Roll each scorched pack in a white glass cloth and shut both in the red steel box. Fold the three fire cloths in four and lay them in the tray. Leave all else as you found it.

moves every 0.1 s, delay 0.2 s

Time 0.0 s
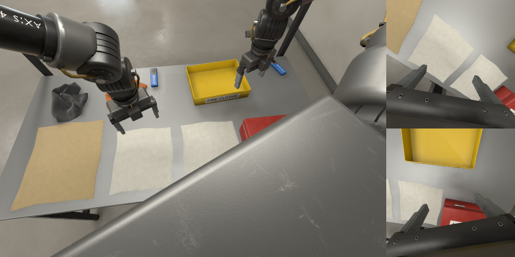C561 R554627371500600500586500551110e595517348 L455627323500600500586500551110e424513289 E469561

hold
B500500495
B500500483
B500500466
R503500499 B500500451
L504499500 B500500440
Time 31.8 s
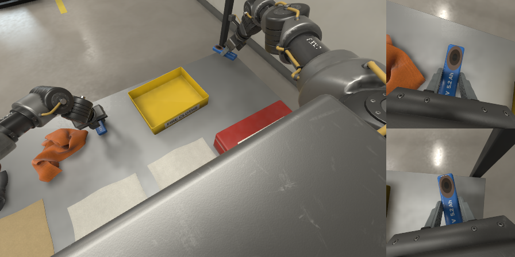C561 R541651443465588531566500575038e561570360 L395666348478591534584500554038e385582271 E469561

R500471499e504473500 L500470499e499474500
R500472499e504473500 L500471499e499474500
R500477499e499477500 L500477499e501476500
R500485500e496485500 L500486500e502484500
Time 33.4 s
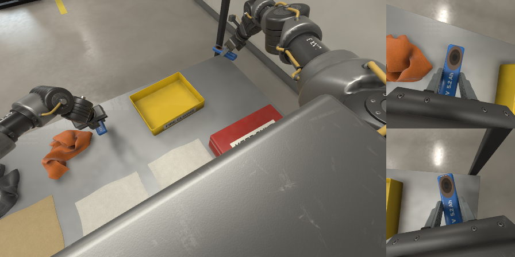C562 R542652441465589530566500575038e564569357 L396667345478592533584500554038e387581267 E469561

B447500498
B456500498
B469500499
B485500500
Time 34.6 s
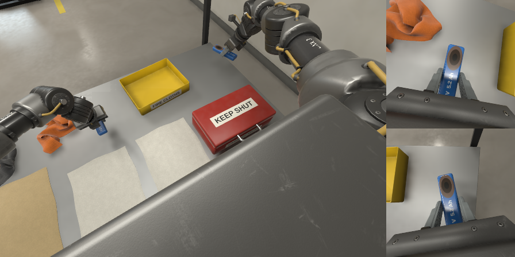C561 R541651443465588531566500575038e560570361 L396666347479591534585500553038e385581271 E469561

L524495492500517500500
L526495491500517500500
L527496491500518500500
L528497491500518500500
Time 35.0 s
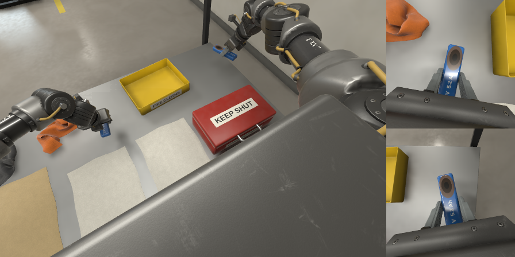C561 R541651443465588531566500575038e561570360 L405664345486591538594500533038e382581268 E469561

L528497492500518500500e496496498
L529497492500518500500e498496500
L529497492500518500500e499497501
L529498491500518499500e500499501
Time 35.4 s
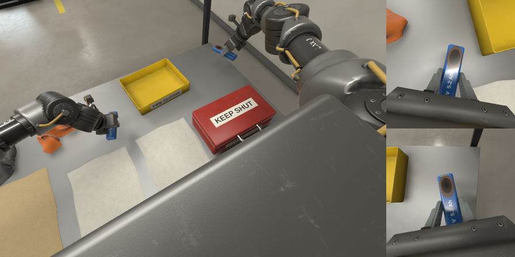C561 R541651443465588531566500575038e561570360 L416663341496591541600501509038e381580268 E469561

L529498491500518499500e501499501
L529499491500517500500e503499503
L531499491500518500500e504499504
L531499492500518500500e505499505
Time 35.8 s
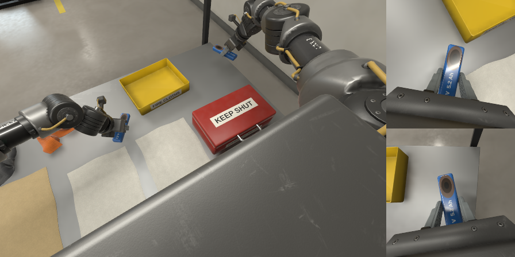C561 R541651443465588531566500575038e561570360 L426663339505591540599500487038e381579268 E469561

L531498492500518500500e506498506
L532499491500518500500
L534500491501518500500
L537502491500518500500
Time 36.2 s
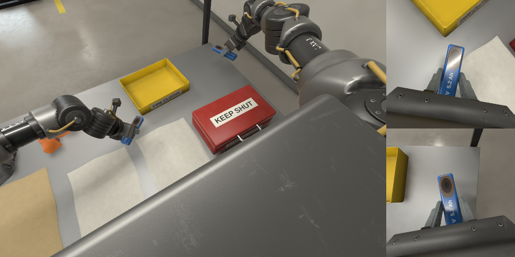C561 R541651443465588531566500575038e561570360 L439663335516591537592500461038e384579271 E469561

L541505490500517500500
L543507490500517500500
L544509490500518499500
L542509490500518499500e523504513
